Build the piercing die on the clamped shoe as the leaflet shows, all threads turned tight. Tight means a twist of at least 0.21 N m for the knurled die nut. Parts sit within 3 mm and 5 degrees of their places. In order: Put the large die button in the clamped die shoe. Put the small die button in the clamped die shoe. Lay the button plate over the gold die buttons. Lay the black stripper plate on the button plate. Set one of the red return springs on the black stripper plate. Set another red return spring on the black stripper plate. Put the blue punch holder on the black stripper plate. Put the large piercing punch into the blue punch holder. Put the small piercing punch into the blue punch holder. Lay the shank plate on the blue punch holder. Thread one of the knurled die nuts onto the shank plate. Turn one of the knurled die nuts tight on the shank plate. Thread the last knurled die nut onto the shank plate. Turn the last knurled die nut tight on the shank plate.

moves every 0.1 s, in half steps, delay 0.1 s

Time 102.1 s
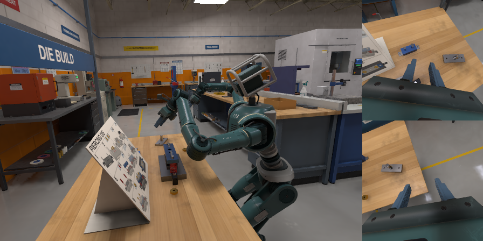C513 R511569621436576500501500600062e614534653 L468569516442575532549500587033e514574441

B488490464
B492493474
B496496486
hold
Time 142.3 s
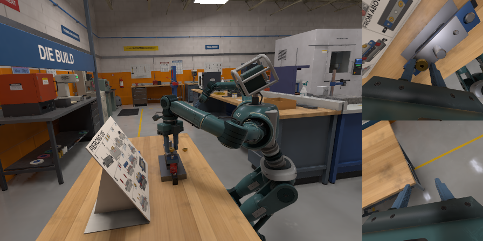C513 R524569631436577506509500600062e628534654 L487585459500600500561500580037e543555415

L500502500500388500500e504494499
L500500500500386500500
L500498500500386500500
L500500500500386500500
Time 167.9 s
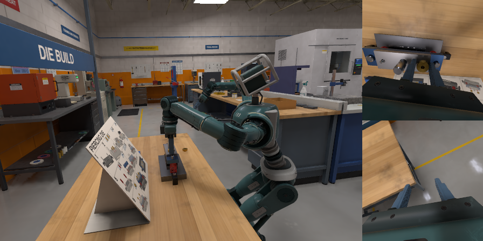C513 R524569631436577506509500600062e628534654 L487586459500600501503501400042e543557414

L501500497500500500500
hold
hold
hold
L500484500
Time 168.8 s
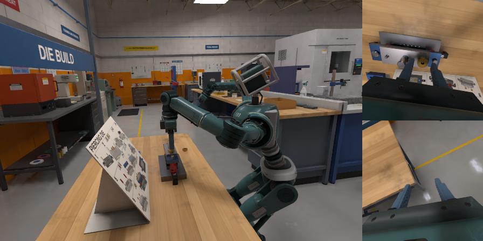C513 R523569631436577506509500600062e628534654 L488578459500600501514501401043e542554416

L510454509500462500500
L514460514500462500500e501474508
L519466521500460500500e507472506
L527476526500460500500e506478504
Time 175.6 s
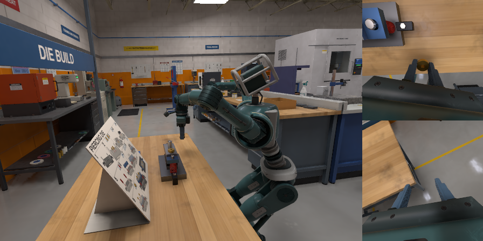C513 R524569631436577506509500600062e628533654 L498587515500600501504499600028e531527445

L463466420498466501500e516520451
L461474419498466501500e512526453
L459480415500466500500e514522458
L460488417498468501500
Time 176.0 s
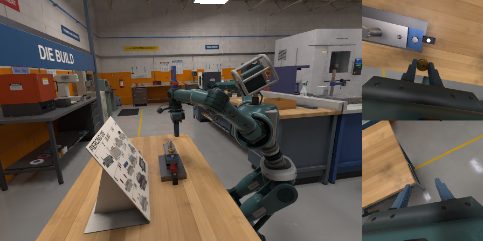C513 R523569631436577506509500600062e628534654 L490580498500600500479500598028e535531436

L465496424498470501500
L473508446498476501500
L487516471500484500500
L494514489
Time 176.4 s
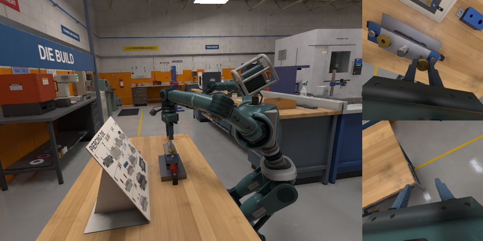C513 R523569631436577506509500600062e628534654 L484580484500600500460500592028e536535431

hold
hold
hold
L501502502
L501506502
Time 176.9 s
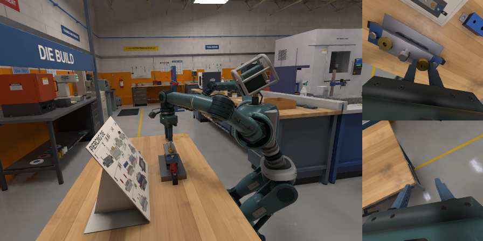C513 R523569631436577506509500600062e628533654 L483582483500600500459500591028e536535431

L499510503
L498514501
L500514500
L500510500
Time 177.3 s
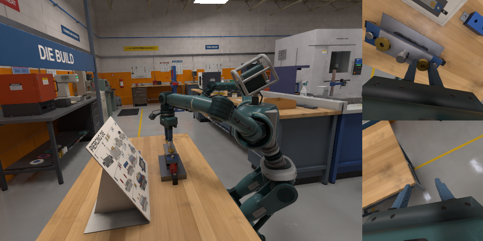C513 R523569631436577506509500600062e628533654 L483584484500600500459500591028e536536430

L500506500
hold
hold
L500504500500508500500
L500504500500524500500
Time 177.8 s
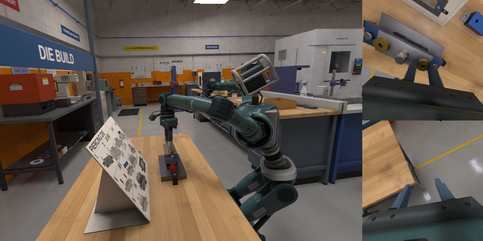C513 R524569631436577506509500600062e628533654 L483585484500600500460500592028e536536430

L500504500500556500500
L500504500500586500500
L500504500500602500500
L500504500500606500500
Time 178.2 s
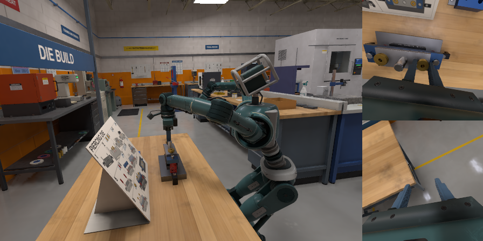C513 R524569631436577506509500600062e628533654 L483585483500600500513500599028e535539429

L500504500498606501500
L500502500498608501500e496510500
L500502500497608499500
L501502502497606499500
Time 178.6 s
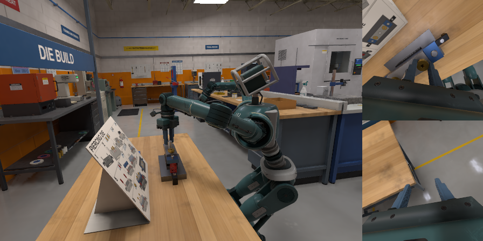C513 R523569631436577506509500600062e628534654 L483585483500600500577500563028e534542429

L499502503500606500500
L499502503500606500500e497508497
L499502503500606500500
L499502503500608500500
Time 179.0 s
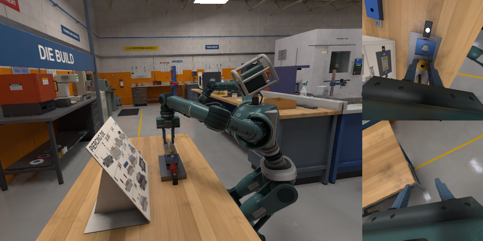C513 R524568631436577506509500600062e628533654 L483585483499600500600501493028e533544428

L499502503500608500500
L499502503499608498500e496506501
L501502504499606498500
L501502504500606500500
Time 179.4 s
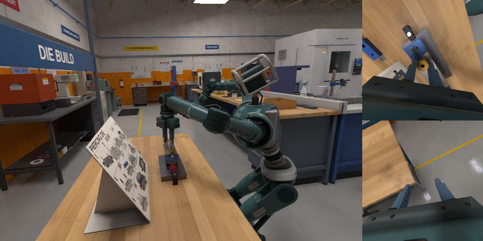C513 R524569631436577506509500600062e628534654 L483585483500600500568500426028e532546428

L501502504500606500500
L501502504497606499500e496506501
L501502504497606499500
L501502504499604498500
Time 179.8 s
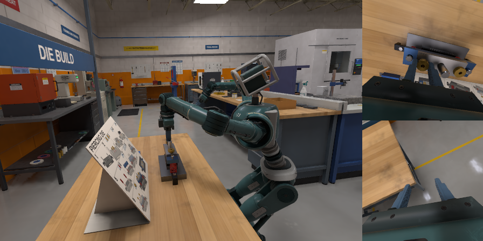C513 R523569631436577506509500600062e628534654 L483585483499600500499500400028e531548428

L501502504499592498500e496504501
L501502504500574500500
L501502504500544500500
L501502504500518500500
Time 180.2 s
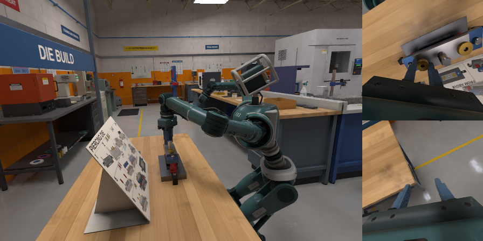C513 R523569631436577506509500600062e628534654 L483585484500600500449500414028e530549428

hold
hold
L503502501500494500510
L503502503500480500509
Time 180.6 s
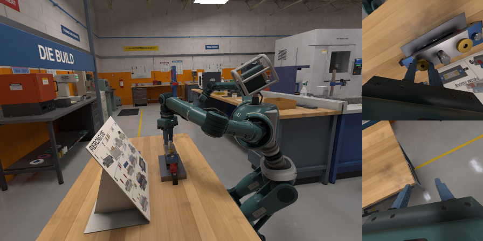C513 R524569631436577506509500600062e628534654 L483585484500600500449500414033e530549428

L503500501500442500500
L502498499500408500500e504490500
L501498497500390500500
L500498500501386502500
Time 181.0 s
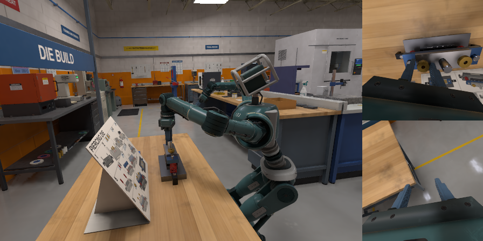C513 R524569631436577506509500600062e628534654 L483585484500600500503500400037e531547428

L500500500503386501500e506492498
L500500500503388501500
L500500500502386499500e505486502
L500500500500386500500
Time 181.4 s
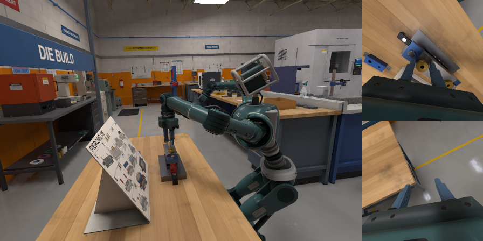C513 R523569631436577506509500600062e628534654 L483585484500600500576501435037e532546428

L500500500500388500500
L500500500500388500500
L500500500502386499500e507484502
L500500500503386501500
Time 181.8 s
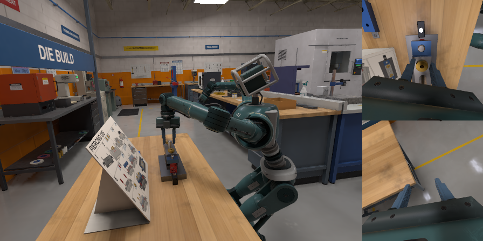C513 R523569631436577506509500600062e628534654 L483585484500600500599500510037e533543429

L500500500501386502500
L500500500500386500500
L500500500500388500500e505488502
L500500500500386500500
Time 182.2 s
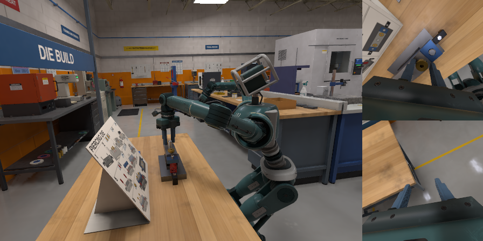C513 R523569631436577506509500600062e628534654 L483585484500600500560500580037e534541429

L500500500500386500500e508484503
L500500500500386500500
L500500500501386502500
L500500500501388502500
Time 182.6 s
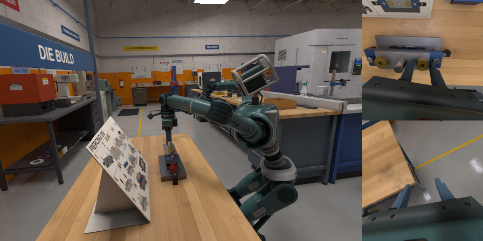C513 R524569631436577506509500600062e628534654 L483585484500600500483500599037e535538430

L500500500502386499500
L500500500502386499500
L500500500500386500500e500498500
L500500500500388500500e497508497
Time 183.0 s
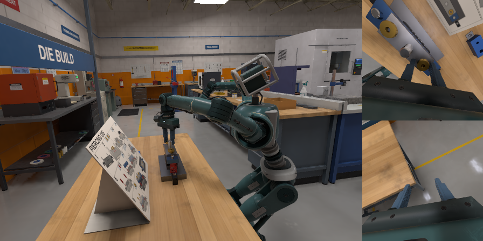C513 R523569631436577506509500600062e628534654 L483585484500600500416500555037e535537430

L500500500500386500500
L501502497500390500500
L500498500500400500500
L500500500500418500500
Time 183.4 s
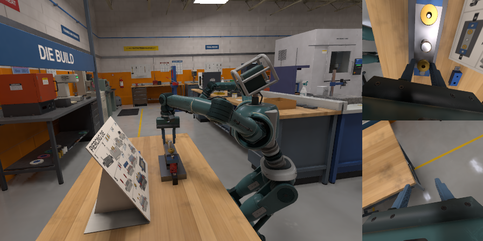C513 R524569631436577506509500600062e628534654 L483585484500600500402500481037e536537430

L500500500500452500500
L500500500500482500500
hold
hold
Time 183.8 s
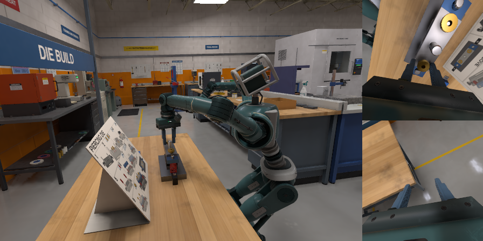C513 R523569631436577506509500600062e628534654 L483585484500600500409500459037e536536430

L500500500500512500463
L500500500500526500500
L503500501500560500500e499504498
L503500503500594500500
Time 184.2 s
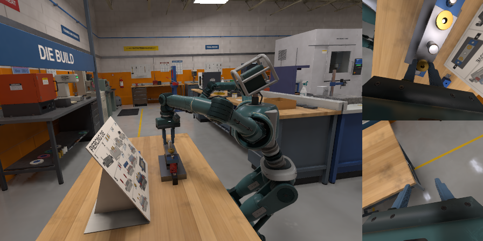C513 R523569631436577506509500600062e628534654 L483585483500600500402500479029e536537430

L503500503499612498500
L503500503499616498500
L503500503500616500500e496512495
L505500502499616498500
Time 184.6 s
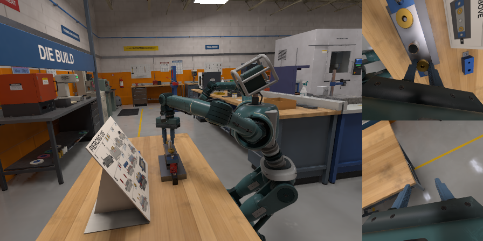C513 R523569631436577506509500600062e628534654 L483585483499600500417499556029e534540429

L505500502499616498500
L505500502499616498500
L505500502499616498500e496508500
L505500502497616499500
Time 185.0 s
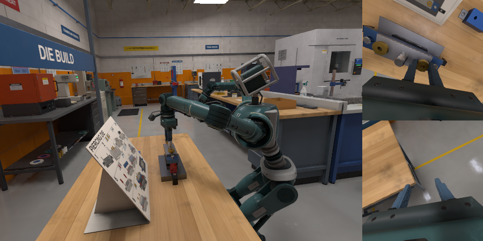C513 R523569631436577506509500600062e628534654 L483585483499600500484499599029e533542428

L505500502497616499500
L505500502497616499500
L505500502497618499500e496508500
L505500502497618499500
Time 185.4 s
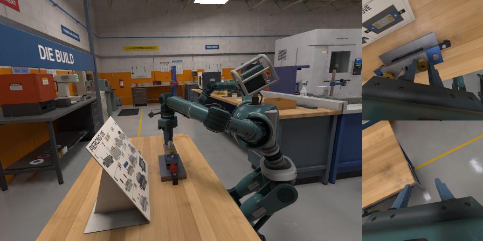C513 R523569631436577506509500600062e628534654 L483585484499600500562500578029e532545428

L505500502497616499500
L504500500497614499500
L503500501499616498500e499506498
L503500501499616498500
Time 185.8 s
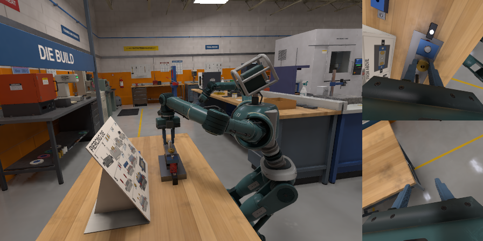C513 R523569631436577506509500600062e628534654 L483585484500600500600500508029e531547428

L503500501500616500500
L503500501499616498500
L503500501497616499500e496506501
L503500503498614501500
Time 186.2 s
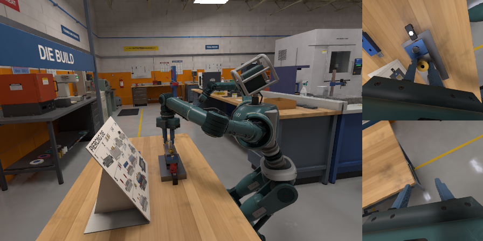C513 R523569631436577506509500600062e628534654 L483585483499600500574501433029e531549428

L503500501499616498500
L503500503499616498500
L503500503497618499500e498504501
L503500503497614499500
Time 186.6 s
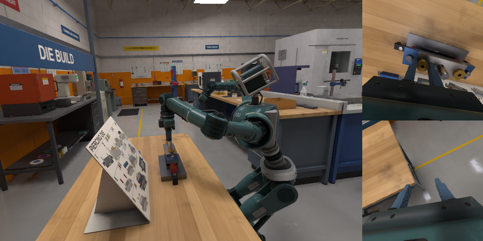C513 R523569631436577506509500600062e628534654 L483585483499600501501501400029e530551428

L503500503497598499500
L503500503499576498500
L503500503500544500500
hold
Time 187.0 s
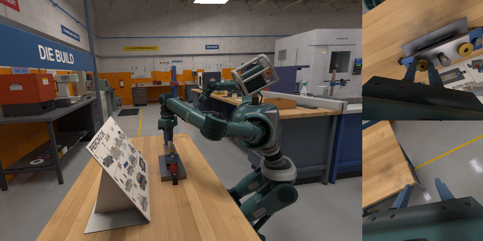C513 R523569631436577506509500600062e628534654 L483585483500600501450500414029e530552428

hold
hold
L503500503500494500510
L503500503500480500508
L501500502500444500500e503490501
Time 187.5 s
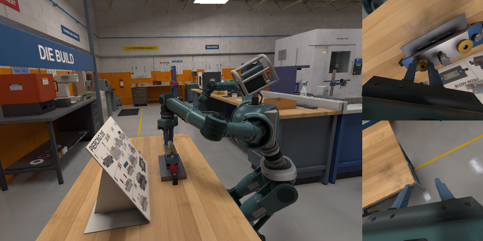C513 R523569631436577506509500600062e628534654 L483586484500600501451500413036e530552428

L500500500500408500500
L500500500500390500500
L500500500502388499500
L500500500502386499500e504488500
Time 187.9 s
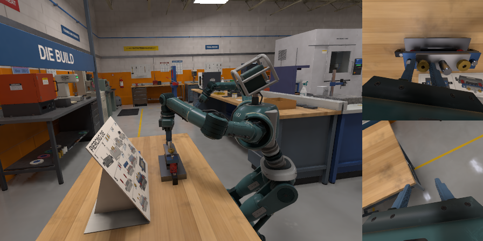C513 R524569631436577506509500600062e628534654 L483585484500600500514500401037e530550428

L500500500500386500500
L500498500501386502500
L500500500501386502500
L499500498503386501500e506492498
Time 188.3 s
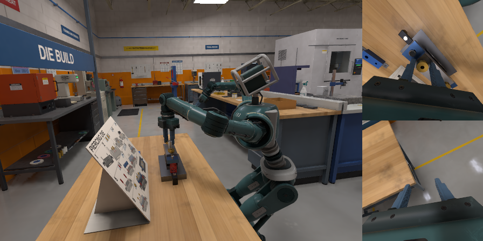C513 R523569631436577506509500600062e628534654 L483585484499600500582500442037e531549428

L500500500502386499500
L500500500500386500500e505486502
L500500500500386500500
L500500500501386502500
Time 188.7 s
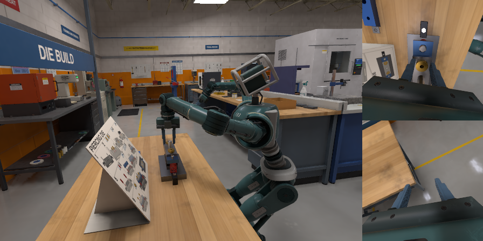C513 R523569631436577506509500600062e628534654 L483585484500600500598500520037e532546428

L500500500503386501500e504490500
L500500500502388499500
L500500500500386500500
L500500500500386500500e505488502
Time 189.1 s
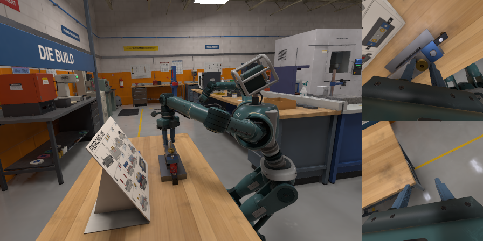C513 R524569631436577506509500600062e628534654 L483585484500600500552500585037e532544428

L500500500500386500500
L500500500501386502500
L500500500500386500500e506488500
L502500499502386499500
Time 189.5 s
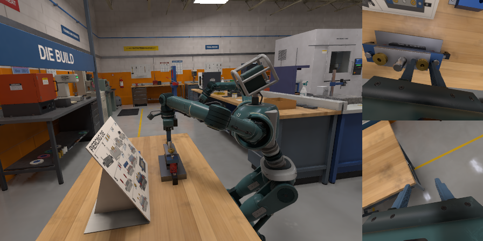C513 R523569631436577506509500600062e628534654 L483586484500600500473500596037e533542429

L500500500502386499500
L500502500500386500500e508484503
L500498500500386500500
L500498500500388500500
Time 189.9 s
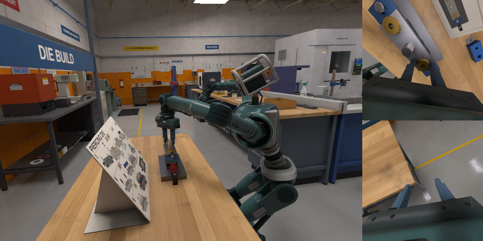C513 R523569631436577506509500600062e628534654 L483586484500600500411500545037e535539429

L500500500500390500500
L500502500500400500500
L500500500500418500500e508486503
L500500500500452500500
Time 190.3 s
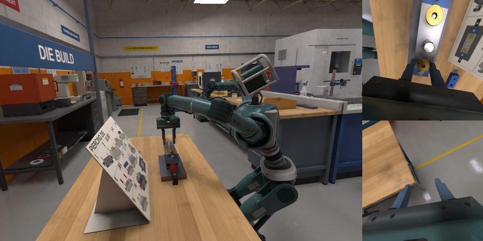C513 R523569631436577506509500600062e628534654 L483585484500600500404500473037e536537430

hold
L500500500500498500500
hold
L500500500500502500464
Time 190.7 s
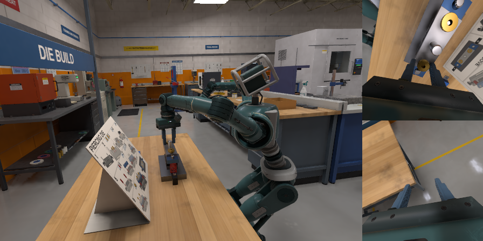C513 R523569631436577506509500600062e628534654 L483585484500600500408500460037e536536430

L500500500500510500500
L500500500500524500500
L504500500500560500500
L504500500500594500500
